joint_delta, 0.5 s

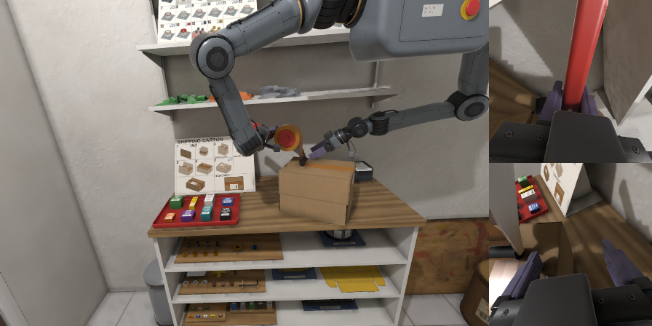R joints 9 20 -71 98 -4 -26 20, 306 152 210, 35 76 -55, 90 -43 -2, 94. L joints -38 70 -35 103 47 38 114, 314 342 317, 80 -60 -2, -27 -38 88, 26. Torso joints 744. Base. Camera -661 553 545, 94 -8 -34, -11 -99 -7

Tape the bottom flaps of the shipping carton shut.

R499498493493511489484500 L550480542388467553604474
